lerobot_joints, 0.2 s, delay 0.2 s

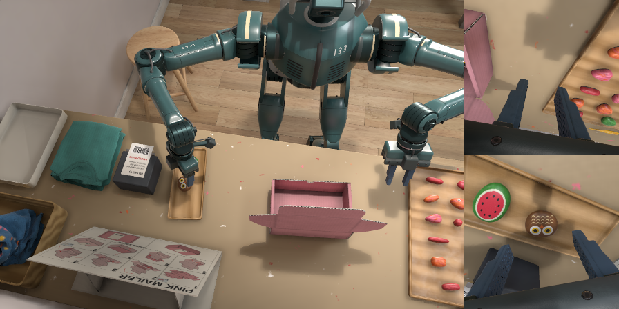R joints 103 67 -93 100 -94 96 -97, 470 -389 87, 12 -14 -98, 78 63 0, 73. L joints 114 57 -97 117 -94 84 -121, 472 232 142, 42 1 -91, 1 100 1, 33. Torso joints 244. Base. Camera 892 -121 1114, -43 -11 -90, -10 99 -7
{"right_j1.pos": 102.9, "right_j2.pos": 67.0, "right_j3.pos": -93.3, "right_j4.pos": 100.0, "right_j5.pos": -93.9, "right_j6.pos": 96.2, "right_j7.pos": -96.8, "right_grip.pos": 67, "left_j1.pos": 114.4, "left_j2.pos": 56.9, "left_j3.pos": -97.1, "left_j4.pos": 116.8, "left_j5.pos": -93.6, "left_j6.pos": 84.1, "left_j7.pos": -120.5, "left_grip.pos": 30, "t1.pos": 244.1, "forward.pos": 0.0, "left.pos": 0.0, "turn_left.pos": 0.0}

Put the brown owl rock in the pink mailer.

{"right_j1.pos": 96.6, "right_j2.pos": 67.1, "right_j3.pos": -95.3, "right_j4.pos": 99.5, "right_j5.pos": -97.6, "right_j6.pos": 88.9, "right_j7.pos": -96.5, "right_grip.pos": 61, "left_j1.pos": 114.3, "left_j2.pos": 57.0, "left_j3.pos": -97.1, "left_j4.pos": 116.8, "left_j5.pos": -93.6, "left_j6.pos": 84.1, "left_j7.pos": -120.5, "left_grip.pos": 30, "t1.pos": 244.1, "forward.pos": 0.0, "left.pos": 0.1, "turn_left.pos": 0.0}
